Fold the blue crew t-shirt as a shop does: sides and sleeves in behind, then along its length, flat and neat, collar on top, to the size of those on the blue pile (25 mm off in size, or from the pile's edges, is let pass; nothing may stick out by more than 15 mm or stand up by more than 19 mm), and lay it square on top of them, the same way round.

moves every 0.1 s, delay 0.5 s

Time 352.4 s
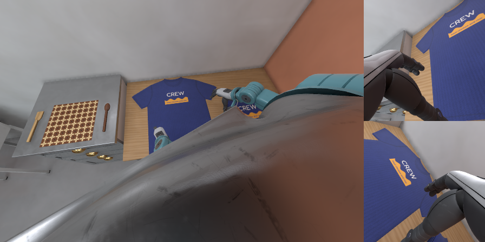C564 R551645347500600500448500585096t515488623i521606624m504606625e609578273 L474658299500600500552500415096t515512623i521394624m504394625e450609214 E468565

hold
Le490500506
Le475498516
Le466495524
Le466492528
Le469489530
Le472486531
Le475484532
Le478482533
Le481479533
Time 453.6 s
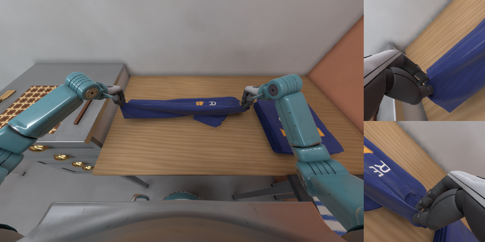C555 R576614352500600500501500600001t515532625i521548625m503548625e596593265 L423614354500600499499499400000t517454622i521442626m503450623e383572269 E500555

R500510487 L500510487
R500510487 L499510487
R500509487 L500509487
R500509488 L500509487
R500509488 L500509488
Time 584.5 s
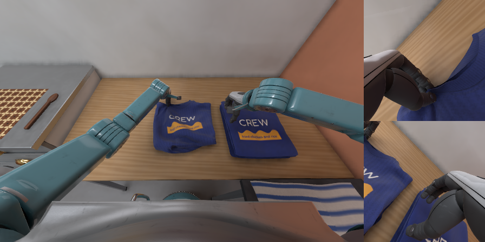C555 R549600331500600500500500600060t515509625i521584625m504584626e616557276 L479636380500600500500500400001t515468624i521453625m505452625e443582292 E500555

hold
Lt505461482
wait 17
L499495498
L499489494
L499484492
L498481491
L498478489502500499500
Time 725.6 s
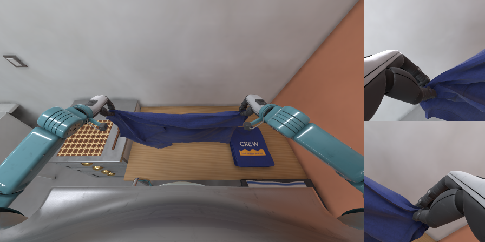C555 R567605339500594534500466594000t515535625i522551626m505551627e619579248 L419607339500594533500533406000t518462625i521447626m506449625e383587239 E500555

hold
hold
hold
R500499499
hold
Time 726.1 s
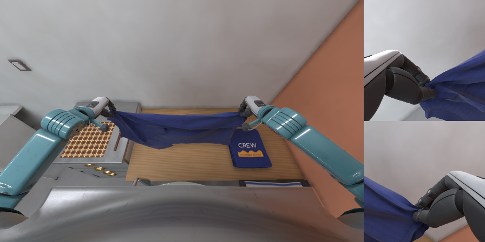C555 R568607339500594534500466594000t515535625i522551626m505551627e618582247 L419608339500594533500533406000t518462625i521447626m506449625e384589238 E500555

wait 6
R500500497502500500500 L500499496502500500500
R501500493503500500500 L499499492503500500500
R501500489504500500500 L499500489504500500500
R501500488505500500500 L500500488505500499500
R501501487506500500500 L500501488506500499500
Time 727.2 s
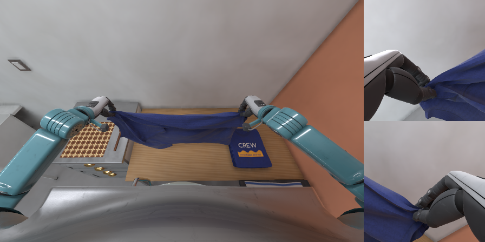C555 R568607339500594534500466594000t515535625i522551626m505551627e618582246 L419608339500594533500533406000t518462625i521447626m506449625e384589238 E500555

R501501487506500500500 L500501487506500500500
R500501486506500500500 L499501486506500500500
R500501485506500499500 L499500485507500500500
R500501483507500500500 L499500484507500500500
R501501482507500500500 L499501483507500500500
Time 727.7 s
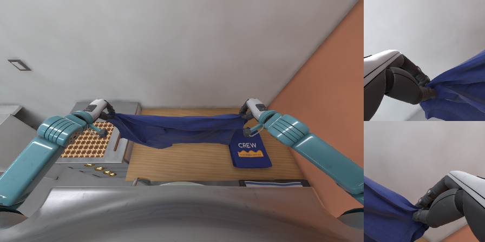C555 R568607335500591540501460591000t515535625i522551626m505551627e619582239 L419608335500592540500540408000t518462625i521447626m506449625e385590229 E500555

R502501482508500500500 L499501482508500500500
R502502482508500500500 L499501482508500500500
R501502482508500500500e491501468 L499501481508500501500
R500502482508500500500e488502467 L499502481508500500500
R501502482509501500500e484503465 L499502482508500500500
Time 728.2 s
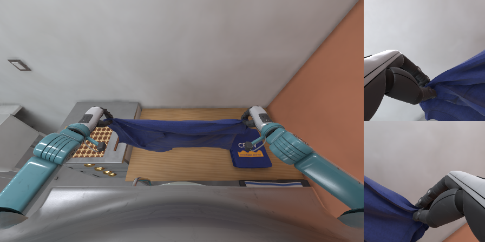C555 R568608327500586551500449586000t515536625i522551626m505551627e619581226 L419608327501586551500551414000t518462625i521447626m506449625e390590214 E500555

R501502481509501500500e479503462 L499501482509500500500
R501501481508500500500e475503461 L499501482509500500500
R501501482508500500500e470504461 L499502482508500500500
R501501483508500499500e464504462 L499502483508500500500
R501501483508500499500e455505463 L499501483507500500500
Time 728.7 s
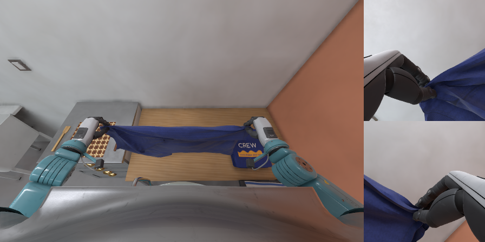C555 R568608318500578563500437578000t515536625i522551626m505551627e613582209 L418609318501578563500563422000t518462625i521447626m506449625e400590197 E500555

R501502484508500500500e450505466 L499501484507500500500
R502503485506500500500e466499476 L499501486507500499500
R502504486505501499500e495491489 L499501487507500499500
R501502488506500500500e517486498 L500502487506500500500
R501500489507499500500e525485503 L500501488505500500500
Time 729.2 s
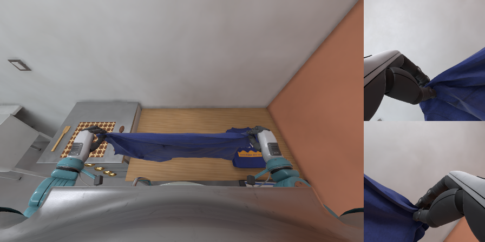C555 R569608308500567574500426567000t515536625i522551626m505551627e596584189 L417609309500568574499574432000t518462625i521447626m506449625e413587185 E500555

R501500489506499500500e524486505 L500501489505500500500
R500500489505500500500e518489504 L499501490505500500500
R500500491504500500500 L499501491504500500500
R500500495 L499500495
hold
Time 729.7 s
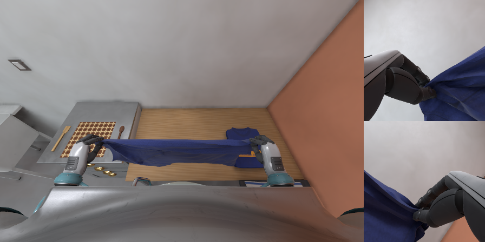C555 R570610301501559581501419559000t515536625i522551626m505551627e593580183 L417609302501558581500581442000t518462625i521447626m506449625e423585179 E500555

R500500500
hold
hold
hold
hold
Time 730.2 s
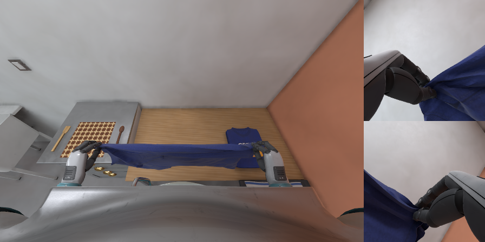C555 R570609297500553585500415553000t515536625i522551626m505551627e599576184 L417609298501553585500585447000t518462625i521447626m506449625e426584177 E500555

hold
hold
hold
hold
hold
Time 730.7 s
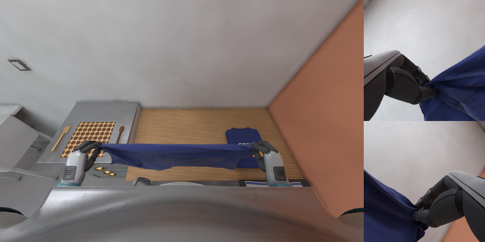C555 R570609297500553585500415553000t515536625i522551626m505551627e599576184 L417609298501553585500585447000t518462625i521447626m506449625e426584177 E500555

hold
hold
hold
hold
hold
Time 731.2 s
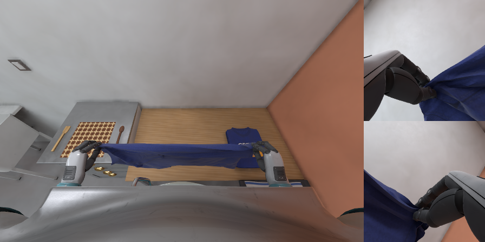C555 R570609297500553585500415553000t515536625i522551626m505551627e599576184 L417609298501553585500585447000t518462625i521447626m506449625e426584177 E500555

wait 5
R500505500 L500505500
R500510500498500500500 L500510500498500500500
R500513500497500500500 L499513500497500500500
R500513499497500500500 L499514499497500500500
R500515499497500500500 L500515499497500500500
R501515500497501500500 L500515500496500500500
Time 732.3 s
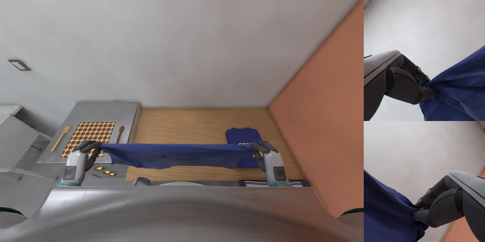C555 R570610297500553585500415553000t515536625i522551626m505551627e599576184 L417610298501553585500585447000t518462625i521447626m506449625e426584178 E500555

R501516502496501500500 L500516502496500500500
R500517503496500500500 L499517504496500500500
R500517507496500500500 L499517507496499500500
R500516512496500500500 L500517511496499500500
R500516516496500500500e489516508 L500516515496500500500
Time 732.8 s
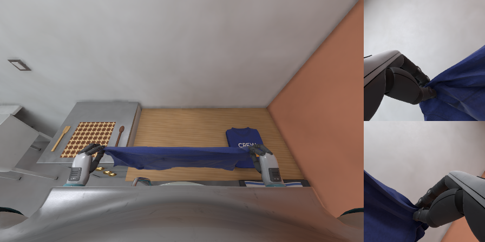C555 R570618297501558582501418558000t515536625i522551626m505551627e598578185 L417618297501558581500581442000t518462625i521447626m506449625e426586179 E500555

R500517518496500500500e487518509 L500516518496500500500
R500517519495500500500 L499517520496500500500
R500517520495500500500 L500518520495500500500
R501518520495500499500 L500518521495500500500
R501519521495500499500 L500518521495500500500
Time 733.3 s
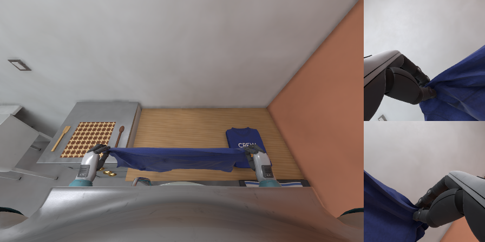C555 R569627301501564577501423564000t515536625i522551626m505551627e594585189 L417627302500564577500577436000t518462625i521447626m506449625e424590184 E500555

R500519521496500500500 L499518521495500500500
R500518522496500500500 L500519521495500500500
R500519522495500500500e476519517 L500519522496500500500
R501519522495500500500e469519518 L500520522495500500500
R501519522495500500500e462519519 L499519522495500500500
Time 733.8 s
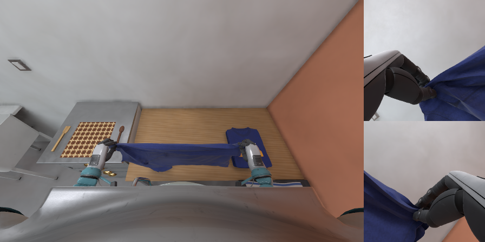C555 R570637312501570571500429570000t515536625i522551626m505551627e587595196 L417637313500570571500571430000t518463625i521447626m506449625e420597194 E500555

R501520522495500500500e461517522 L499519522495500501500
R500520521495500500500e466515525 L500519522495500500500
R500520521495500500500 L500519522495500500500
R501520521495500500500 L500519522495500500500
R501519521495500500500 L500518521495500500500
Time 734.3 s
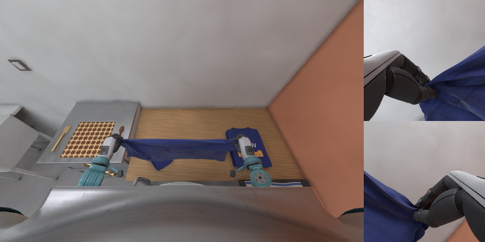C555 R570647324501576565501435576000t515536625i522551626m505551627e574605206 L417648324500576565500565424000t518463625i521447626m506449625e416603207 E500555

R500519521495500500500 L500518520495500500500
R500518520495500500500 L500518520496500500500
R501517519496500500500 L499517520496500500500
R501517519496500500500 L500516519496500500500
R501516518496500499500 L500516518496500500500
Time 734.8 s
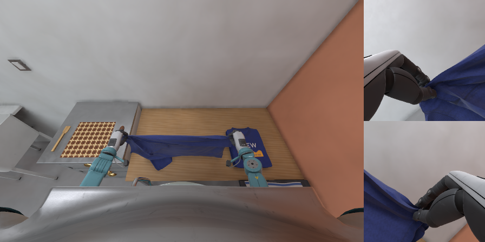C555 R570658335500581558501442581000t515536625i522551626m505551627e562611220 L417658336500581558500558419000t518463625i521447626m506449625e414607222 E500555

R501516518496500499500 L500516518496500500500
R501515517496500500500 L499515517496500500500
R501514516496500500500 L499513516496500500500
R500513515496500500500e508497522 L500512515496500500500
R500513514497500500500e511496522 L500512514497500500500
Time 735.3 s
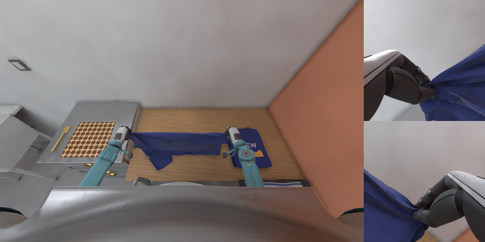C555 R570667345500585552500448585000t515536625i522551626m505551627e561612234 L417668346500585552500552415000t518463625i521447626m506449625e415608236 E500555

R501512513497500500500e512495521 L500512513497500500500
R499510513 L500511512497500500500
R496508515498500501500e525491523 L500510511498500500500
R500509510498500500500e529489523 L500508510498500500500
R505508503498500499500e521491514 L500505506
